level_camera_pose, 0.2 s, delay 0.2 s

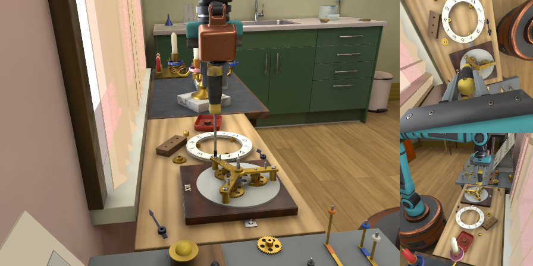R 27 176 700, 0 100 1, 100 0 4, 31. Camera 417, -1 39 92, 100 3 0
R507544425500600501600500504031

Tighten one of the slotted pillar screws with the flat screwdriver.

R507544424500600500600500504022
